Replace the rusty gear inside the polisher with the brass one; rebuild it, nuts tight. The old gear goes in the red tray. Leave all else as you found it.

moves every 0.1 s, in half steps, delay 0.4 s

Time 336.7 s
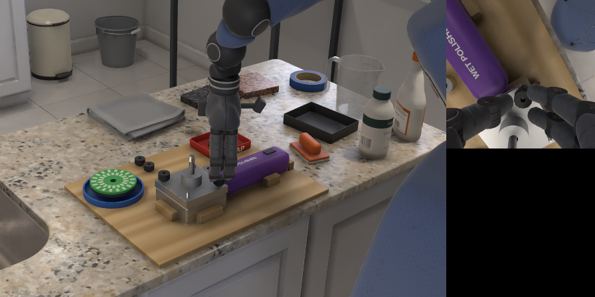C529 R508695586500600500510500400018t500479676i515518677m485521678e606572623

R500478498500482500500i500501500
R500458498500464500500
R492438503500446500500e514464474
R480432513500434500500e508452459
R457448531500424500500e486452452
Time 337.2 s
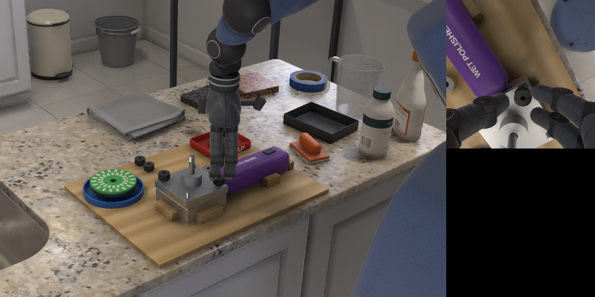C529 R508694586500600500511500401026t500475676i515523678m485523678e606572623

R439472548502420500500e464468457
R429494559502418500500e448486469
R429510559502416500500e443498476
R431526559502414502500e438506479
R432538557502410502500e432514481
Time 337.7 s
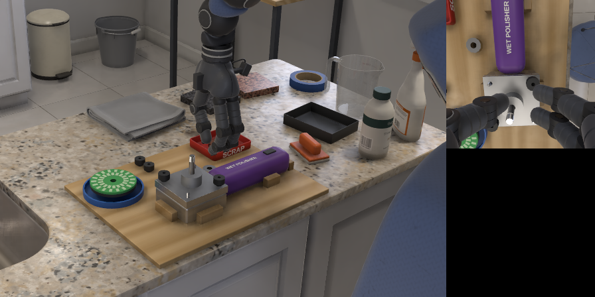C529 R502681591500600499563499422027t500474676i515524678m485524678e608562614

R434550556502408502500e428520482
R434558554502408502500e424524484
R439558548502412502500e431540501
R446554543502420502500e444560527
R457546536502434502500e458572543
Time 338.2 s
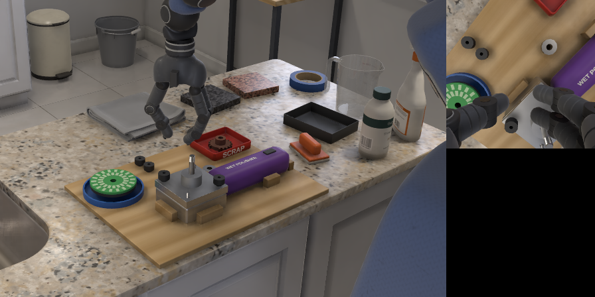C529 R484686607501600499599499489027t500474676i515524678m485524678e592560607

R466538530502446502500e470568544
R479524517502466502500e480550532
R492508503502484502500
hold
hold
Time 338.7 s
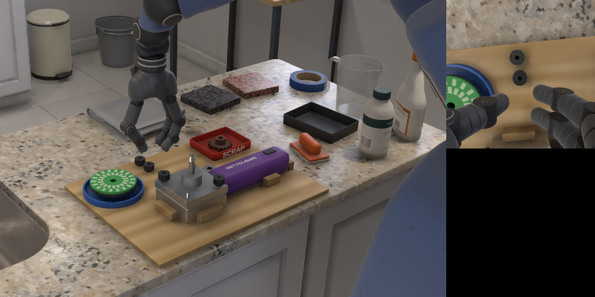C529 R470700619501600500583499556027t500474676i515524678m485524678e576571608

R499502496
R498516498e491528519
R498530498e492546531
R500538498e490548531
R500540498e487536518
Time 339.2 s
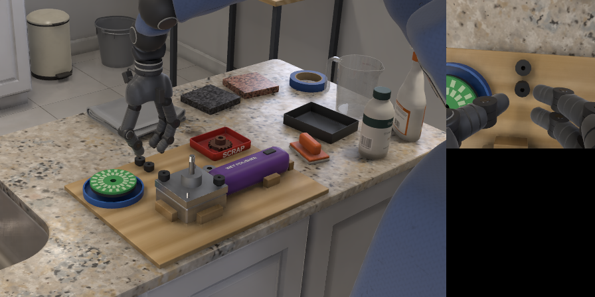C529 R468702621500600500576500565027t500474676i515524678m485524678e574576612

R499532496
R501524494
R501510496500502500500
hold
R500496498500500500500
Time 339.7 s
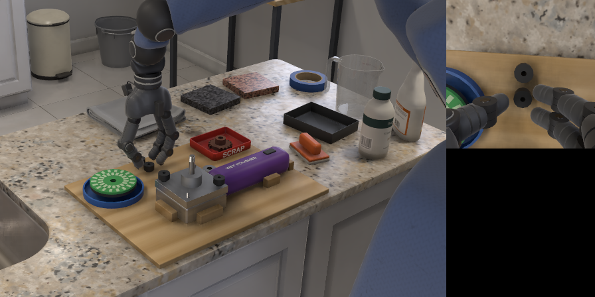C529 R468711621500600500576500565027t500474676i515524678m485524678e573584617

hold
Rt500503500i500497500m500497500
R498498498t500504500i500496500m500496500
R498500498
Rt500504500i500496500m500496500
R500500498t500504500i500496500m500496500
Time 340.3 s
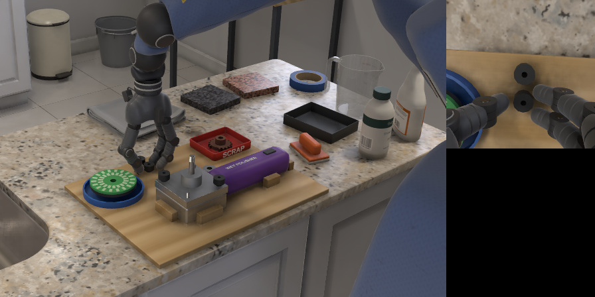C529 R468714621500600500576500565027t500474676i515524678m485524678e572586618

Rt500504500i500496500m500496500
Rt500499500i500496500m500496500
Rt500501500i500499500m500499500
Rt500505498i500497499m500497499
R500496498t500510497i500496498m500496498
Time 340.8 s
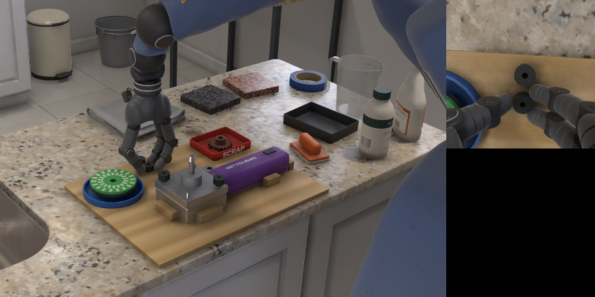C529 R468714621500600500576500565018t500479676i515520678m485519678e572586618

R500478498t500510496i500494497m500494497
R501456496t500509497i500493498m500493498
R504438484500502500500i500493498
R512430471500506500500m500493498
R520426454500508500500
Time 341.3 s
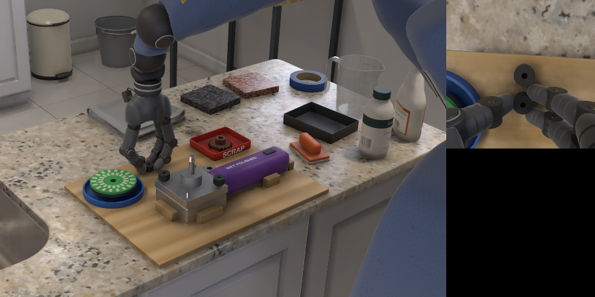C529 R468714621500600500576500565013t500482676i515517678m485517678e572586618

R529424437500508498500
R534428426500508498500
R535432420500508498500
R537438418498508500500e532464484
R538446416498508500500
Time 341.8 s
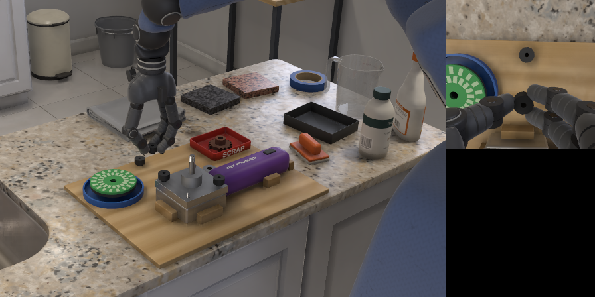C529 R471697615500600500579500561012t500482676i515517678m485517678e578578615

R543460409498510498500
R543476405498510498500
R543490405498508498500
R543500409498508498500e510494501
R535518424498506498500
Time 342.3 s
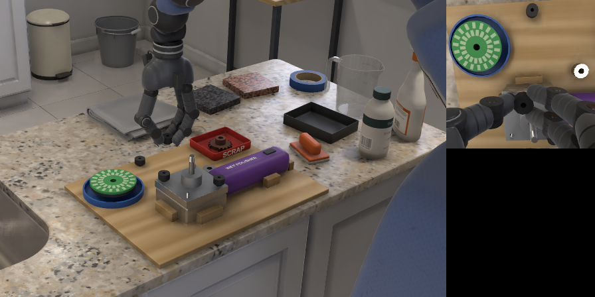C529 R481682594499600501583500555012t500482676i515517678m485517678e588567611

R524534445498506500500
R512540469
R504534488
R501520494
hold
